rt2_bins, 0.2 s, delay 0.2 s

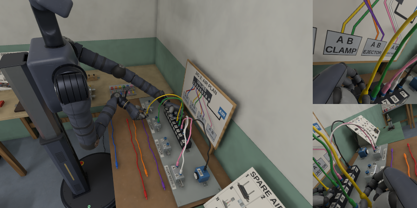R 429 -121 131, 86 -19 -48, -21 -98 0, 0, tips 19 35 106, 19 55 108, 7 44 63, -10 43 56, -22 42 51. L 601 -212 89, -28 -81 -51, -92 38 -11, 0, tips 19 -36 105, 19 -56 108, 7 -45 62, -10 -43 56, -22 -42 51. Base. Camera 97 -815 843, 38 68 -63, 89 -46 4

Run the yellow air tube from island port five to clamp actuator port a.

0 128 128 128 128 128 128 255 128 128 128 128 128 128 128 128 128 128 128 128 128 128 128 128 128 128 128 128 128 240 128 130 128 128 125 128 128 128 128 128 128 128 128 128 128 128 128 128
